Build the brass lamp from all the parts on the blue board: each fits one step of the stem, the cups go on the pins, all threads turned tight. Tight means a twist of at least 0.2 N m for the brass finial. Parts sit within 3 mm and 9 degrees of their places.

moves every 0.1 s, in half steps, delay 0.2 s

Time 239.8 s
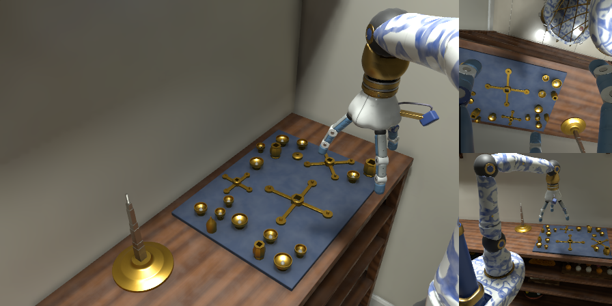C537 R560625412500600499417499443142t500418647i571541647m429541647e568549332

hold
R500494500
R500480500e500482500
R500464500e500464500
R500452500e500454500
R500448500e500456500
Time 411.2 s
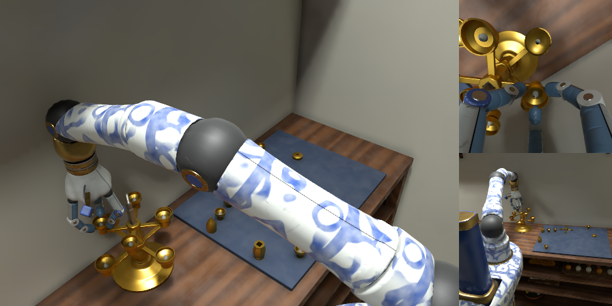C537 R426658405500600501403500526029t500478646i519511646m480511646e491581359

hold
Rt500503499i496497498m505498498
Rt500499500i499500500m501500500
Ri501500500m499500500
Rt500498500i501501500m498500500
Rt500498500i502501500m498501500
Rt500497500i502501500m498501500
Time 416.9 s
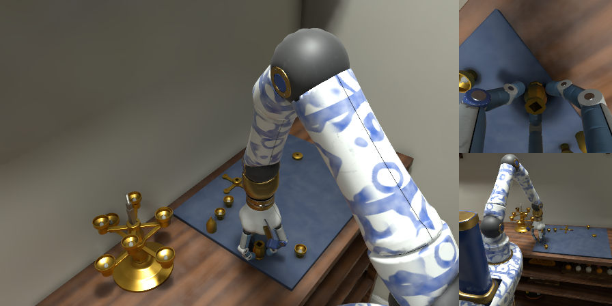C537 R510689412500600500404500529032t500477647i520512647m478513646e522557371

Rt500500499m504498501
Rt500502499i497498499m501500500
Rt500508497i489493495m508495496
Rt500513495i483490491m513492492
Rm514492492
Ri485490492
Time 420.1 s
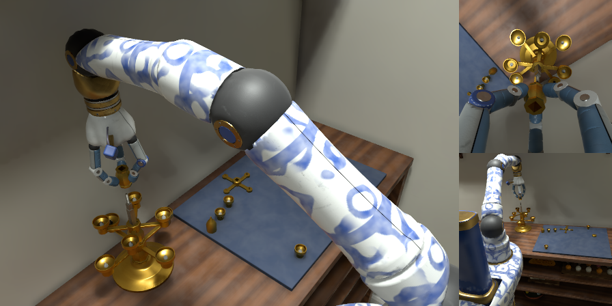C537 R443629407503600498403503526023t500481647i516510646m482511646e503563357

hold
R500518500497502500500
R499538502496504499500
R499546502
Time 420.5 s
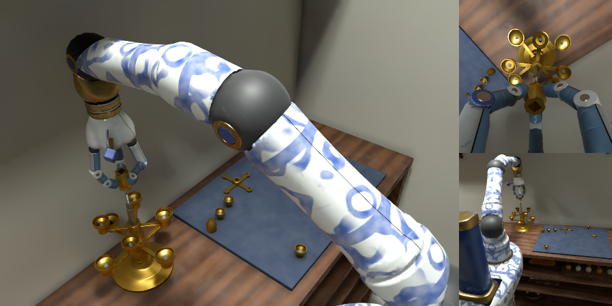C537 R442630408503600498403503526023t500481647i516510646m482511646e503563357

R500540500
R501524498
hold
hold
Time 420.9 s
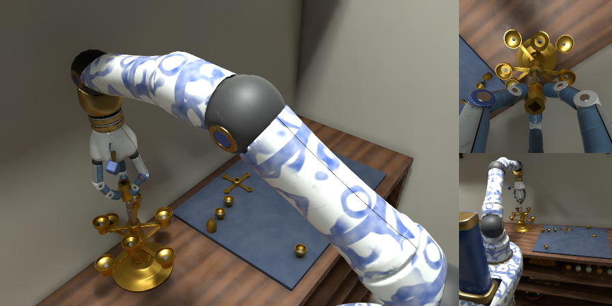C537 R442639408503600496404504528023t500481647i516510646m482511646e502565358

Rm516487490
hold
R500502500498500499500
R500508500
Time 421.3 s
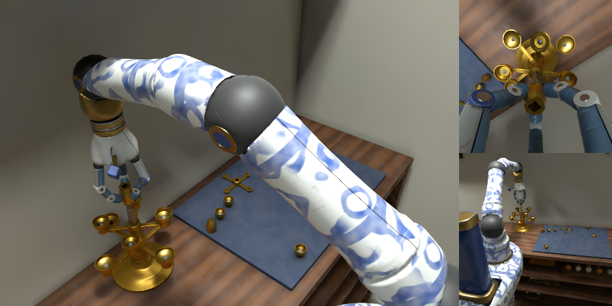C537 R442640408503600496404504528023t500481647i516509646m482510646e502565358

R499510502
R500510500
R500510500
R500510500
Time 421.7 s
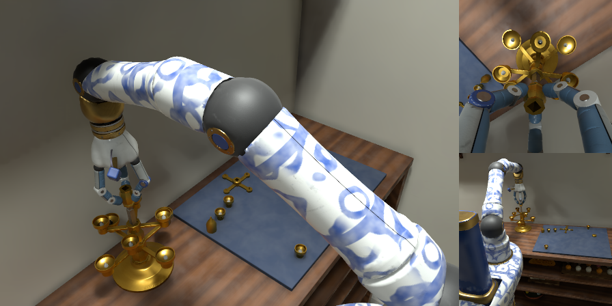C537 R442642408503600495404505528023t500481647i516509646m482510646e501566359

R500510500
R501510498i482485488
R501510498
R500510500
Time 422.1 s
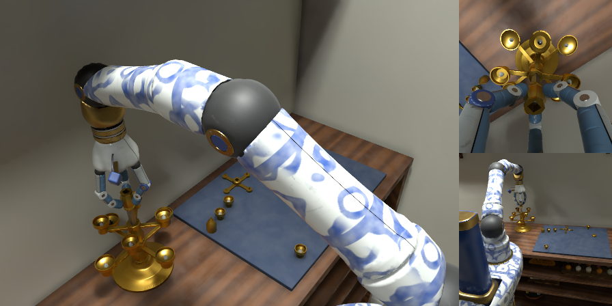C537 R442644408503600495404505528023t500481647i516509646m482510646e501567359

R500510500
R500510500
R500510500
R500510500e493504495
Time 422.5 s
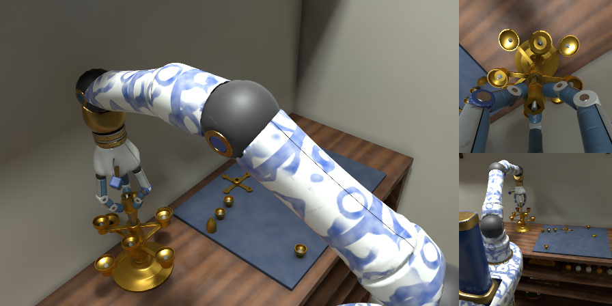C537 R442647408503600495404505528023t500481647i516509646m482510646e500567359

R502512501
R500512500
R500510500
R500508500
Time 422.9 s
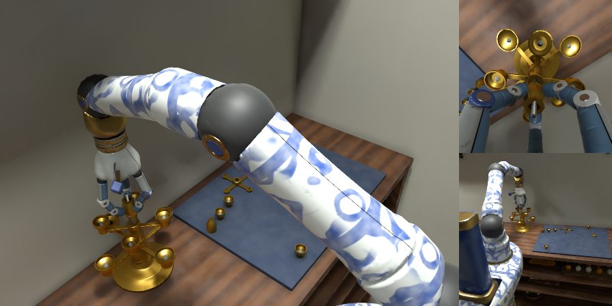C537 R442649408503600495404504528023t500481647i516509646m482510646e499568358

R500510500
R500510500
R500510500
R500510500
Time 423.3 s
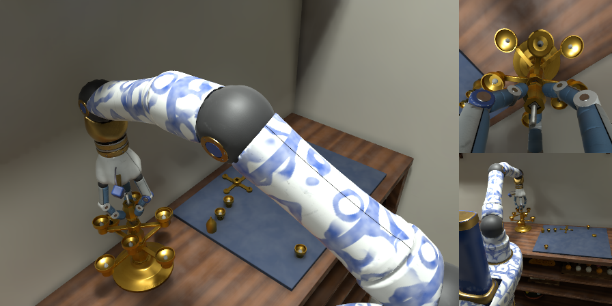C537 R442652408503600495404505528023t500481647i516509646m482510646e499569358

R502510501
R502510501t501518491i482485489m516488491
R500508500
R500506500
